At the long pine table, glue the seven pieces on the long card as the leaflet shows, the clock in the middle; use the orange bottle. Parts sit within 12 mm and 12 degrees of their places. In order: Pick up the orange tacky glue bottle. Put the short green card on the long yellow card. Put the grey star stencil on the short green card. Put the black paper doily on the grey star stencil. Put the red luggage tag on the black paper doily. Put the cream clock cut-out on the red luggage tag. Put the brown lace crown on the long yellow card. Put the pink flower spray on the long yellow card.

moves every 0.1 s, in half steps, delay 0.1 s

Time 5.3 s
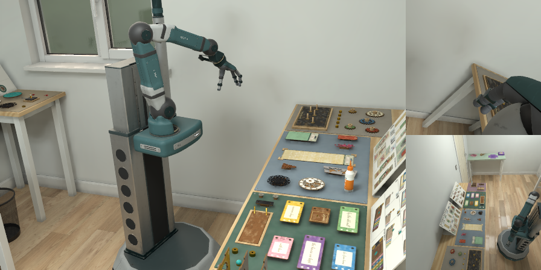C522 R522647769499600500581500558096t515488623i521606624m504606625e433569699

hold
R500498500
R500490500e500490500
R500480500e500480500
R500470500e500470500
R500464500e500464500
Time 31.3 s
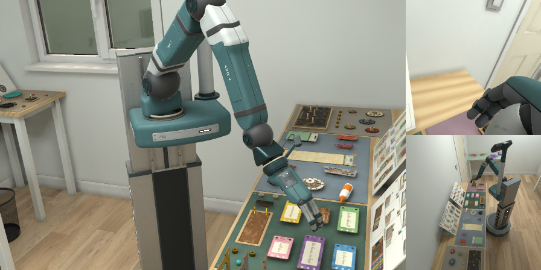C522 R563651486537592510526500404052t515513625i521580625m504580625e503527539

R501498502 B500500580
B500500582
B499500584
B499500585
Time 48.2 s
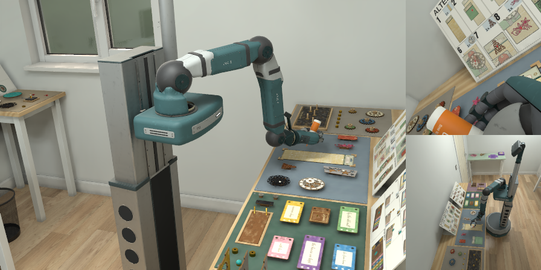C522 R609677680538513592587529460024t515527624i521567625m504565625e545580633

R548528486500506500500
R525538490
R511536494
R503528495
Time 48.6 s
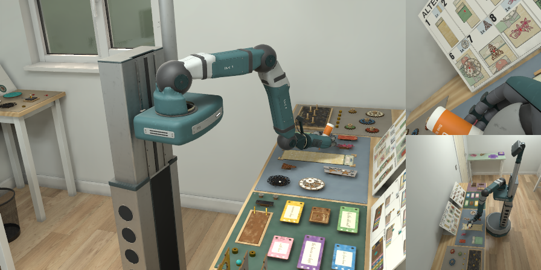C522 R618683679541513590586529457024t515527624i521567625m504565625e547589631

R500516497
hold
hold
hold
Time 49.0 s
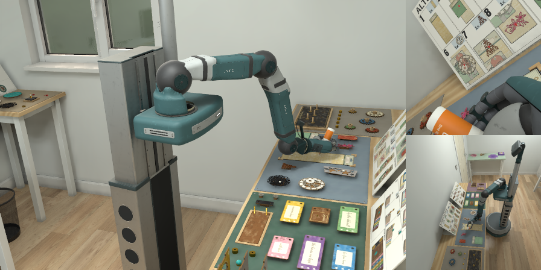C522 R618686678541513590585529457024t515527624i521567625m504565625e547591631

hold
R499502498
hold
R500500500500500500500
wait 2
R498474501
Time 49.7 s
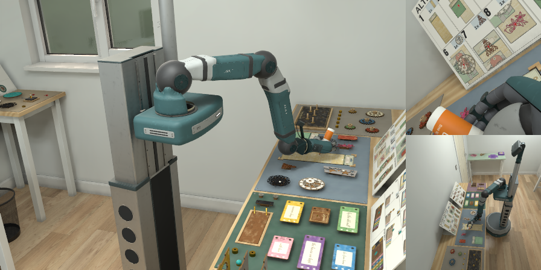C522 R618687678541513590585529457024t515527624i521567625m504565625e547591631

R498450510500498500500
R493450542500494500500
R485468577500488500500
R482482600500484500500
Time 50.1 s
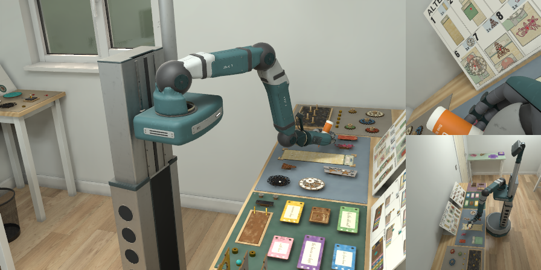C522 R617678687537513592587529461024t515527624i521567625m504565625e545583634

R478494609500484500500
R478498609500484500500
R478498609500484500500
R479500600500486500500
